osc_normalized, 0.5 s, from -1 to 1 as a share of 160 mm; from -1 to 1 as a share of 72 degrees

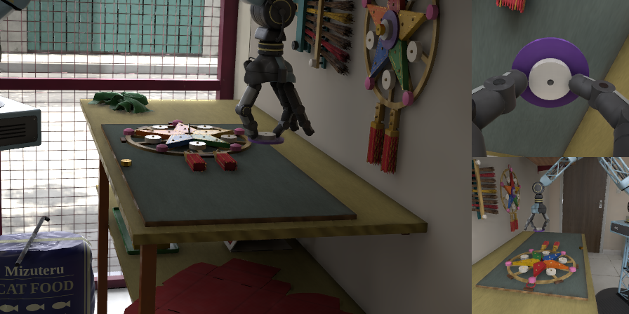R 650 -325 127, 1 -1 -100, 96 -26 1, 42, tips 0 -36 176, 30 97 176, 0 29 177, -30 102 174. Base. Camera -670 -1577 517, 68 69 -25, 72 -69 5

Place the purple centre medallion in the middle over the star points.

[0.156, 0.734, 0.006, 0.000, 0.001, 0.165, 0.64, 0.000, 0.000, 0.000, 0.000, 0.000, 0.000, 0.000, 0.000, 0.000, 0.000, 0.000, 0.000, 0.000, 0.000, 0.000]
